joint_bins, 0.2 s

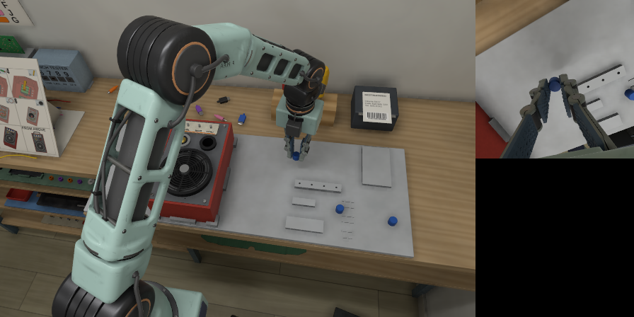R joints 19 41 -12 93 11 47 -23, 505 -253 90, 1 0 -100, -23 -97 0, 19. Torso joints 397. Base. Camera -47 -259 862, 55 17 -82, 17 -98 -9

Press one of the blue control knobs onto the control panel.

110 115 123 135 129 135 156 18 128 128 128 128
